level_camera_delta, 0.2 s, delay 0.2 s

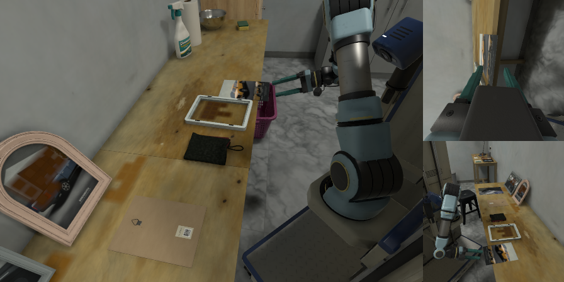R 241 542 848, -91 35 21, 34 94 -7, 49. Camera 1205, -5 70 71, 100 7 0

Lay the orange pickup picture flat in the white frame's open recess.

R477501505
